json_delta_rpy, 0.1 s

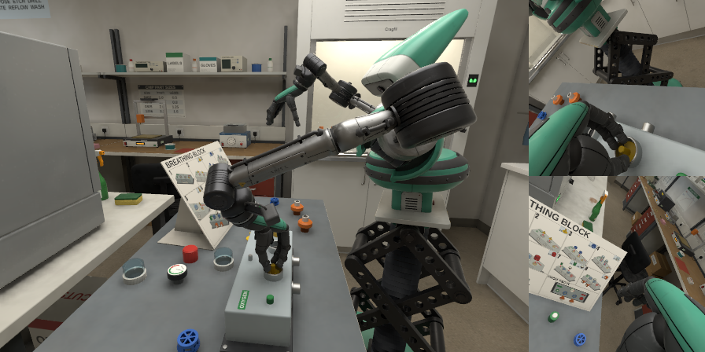R 429 40 357, 0 0 -100, 100 0 0, 96, tips 15 -12 123, 21 106 124, 4 106 125, -13 107 122, -28 104 102. L 231 510 107, -2 -3 -100, 31 95 -3, 13, tips 15 -33 125, 24 -61 126, 6 -61 126, -10 -40 62, -22 -41 56. Base. Camera 17 945 438, 46 -85 -28, -88 -48 1

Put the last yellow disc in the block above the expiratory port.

{"left": {"position": {"x": 0.4, "y": -0.4, "z": 3.0}, "grip": 0.17, "thumb": {"thumb_x": 0.0, "thumb_y": 1.6, "thumb_z": 0.0}, "index": {"index_x": 0.0, "index_y": -2.0, "index_z": 0.0}, "middle": {"middle_x": 0.0, "middle_y": -1.1, "middle_z": 0.0}, "little": {"little_x": -0.3, "little_y": 0.1, "little_z": 1.4}}}
